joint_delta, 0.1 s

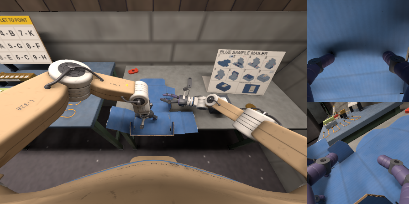R joints 45 19 -60 38 -36 49 137, 501 -69 892, 29 95 -10, 83 -30 -47, 59, tips 0 -38 146, 0 37 147. L joints 82 -5 -117 80 -60 -17 78, 387 39 818, 23 -3 -97, 14 99 0, 72, tips 0 45 145, 0 -43 145. Torso joints 552. Base. Head 0 54. Camera 90 -2 1412, 58 0 -81, 0 -100 0

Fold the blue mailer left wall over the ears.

R502496496488496507509501t500500500i500500500 L490500492492510495493501t500500500i500498502 B500500500
